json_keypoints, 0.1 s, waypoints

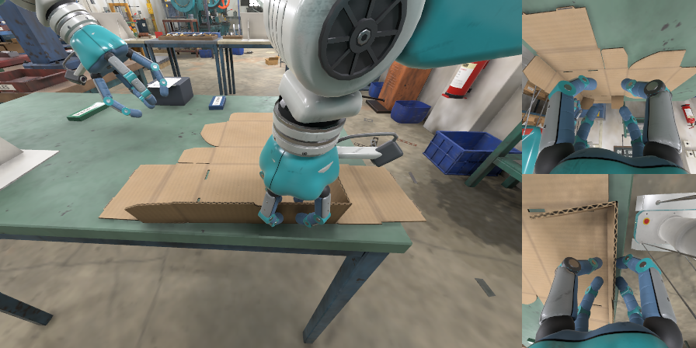R 344 -40 55, 17 0 -99, -68 72 -12, 30, tips 0 -22 123, 22 0 123, 0 22 123, -21 0 123. L 541 218 135, -8 -56 -82, 76 50 -41, 50, tips 0 32 123, 31 0 123, 0 -32 123, -32 0 123. Base. Head 0 40. Camera 161 0 268, 77 0 -64, 0 -100 0
{"right": {"points": [323.4, -40.0, 173.3, 360.7, -58.0, 57.9, 326.4, -22.0, 52.1], "thumb": [0.0, -21.7, 123.0], "index": [21.6, 0.0, 122.8], "middle": [0.0, 21.8, 122.9], "ring": [-21.4, 0.0, 123.0]}, "left": {"points": [550.6, 285.7, 234.2, 568.1, 235.5, 121.0, 514.8, 200.6, 149.9], "thumb": [0.0, 31.6, 122.9], "index": [31.5, 0.0, 123.1], "middle": [0.0, -31.8, 123.2], "ring": [-31.9, 0.0, 123.0]}, "base": [0.0, 0.0, 0.000], "head": [-0.001, 0.697]}

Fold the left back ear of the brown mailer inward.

{"right": {"points": [324.8, -40.4, 173.5, 356.5, -53.5, 57.0, 331.1, -26.8, 53.0], "thumb": [0.0, -15.6, 123.0], "index": [15.4, 0.0, 122.8], "middle": [0.0, 14.3, 123.1], "ring": [-14.0, 0.0, 123.1]}, "left": {"points": [563.3, 321.3, 219.9, 578.1, 249.4, 118.6, 523.5, 222.5, 154.3], "thumb": [0.0, 32.2, 123.0], "index": [32.3, 0.0, 123.3], "middle": [0.0, -32.0, 123.3], "ring": [-31.4, 0.0, 123.4]}, "base": [0.1, 0.0, 0.000], "head": [-0.007, 0.697]}
